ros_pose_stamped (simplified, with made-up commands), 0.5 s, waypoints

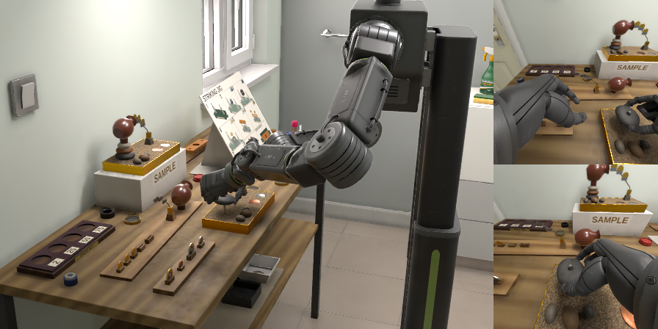R 435 48 72, 23 60 -77, 93 -37 -1, 31, tips 13 10 105, 13 71 105, 5 37 53, -9 36 47, -18 35 43. L 429 180 137, 15 -62 -77, -97 -24 0, 10, tips 13 -23 104, 13 -55 105, 6 -37 62, -8 -34 55, -18 -33 50. Base. Camera 52 1550 721, 20 -92 -34, -98 -21 0
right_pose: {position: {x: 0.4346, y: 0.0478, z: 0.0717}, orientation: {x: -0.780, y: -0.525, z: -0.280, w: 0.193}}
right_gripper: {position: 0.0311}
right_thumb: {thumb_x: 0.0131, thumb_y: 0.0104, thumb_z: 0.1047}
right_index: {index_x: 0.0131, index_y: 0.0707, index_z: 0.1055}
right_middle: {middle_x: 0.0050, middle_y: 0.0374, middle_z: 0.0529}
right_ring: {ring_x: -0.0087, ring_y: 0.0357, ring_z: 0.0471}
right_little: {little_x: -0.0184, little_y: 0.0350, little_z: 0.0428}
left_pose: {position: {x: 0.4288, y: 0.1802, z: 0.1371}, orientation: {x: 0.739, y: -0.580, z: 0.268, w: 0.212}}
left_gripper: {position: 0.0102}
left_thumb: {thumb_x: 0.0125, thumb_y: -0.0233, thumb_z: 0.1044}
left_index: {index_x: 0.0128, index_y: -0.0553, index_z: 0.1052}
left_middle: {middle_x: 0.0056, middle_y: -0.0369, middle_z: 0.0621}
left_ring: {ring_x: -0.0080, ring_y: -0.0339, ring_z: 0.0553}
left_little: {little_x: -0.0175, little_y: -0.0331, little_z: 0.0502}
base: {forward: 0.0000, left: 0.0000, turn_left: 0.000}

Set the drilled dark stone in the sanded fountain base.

right_pose: {position: {x: 0.4334, y: 0.0471, z: 0.0416}, orientation: {x: -0.780, y: -0.525, z: -0.280, w: 0.193}}
right_gripper: {position: 0.0159}
right_thumb: {thumb_x: 0.0154, thumb_y: 0.0314, thumb_z: 0.1013}
right_index: {index_x: 0.0146, index_y: 0.0511, index_z: 0.1027}
right_middle: {middle_x: 0.0050, middle_y: 0.0370, middle_z: 0.0535}
right_ring: {ring_x: -0.0088, ring_y: 0.0360, ring_z: 0.0470}
right_little: {little_x: -0.0181, little_y: 0.0350, little_z: 0.0427}
left_pose: {position: {x: 0.4287, y: 0.1804, z: 0.1371}, orientation: {x: 0.739, y: -0.580, z: 0.268, w: 0.212}}
left_gripper: {position: 0.0104}
left_thumb: {thumb_x: 0.0124, thumb_y: -0.0234, thumb_z: 0.1044}
left_index: {index_x: 0.0127, index_y: -0.0551, index_z: 0.1052}
left_little: {little_x: -0.0173, little_y: -0.0331, little_z: 0.0503}
base: {forward: -0.0002, left: -0.0001, turn_left: 0.000}
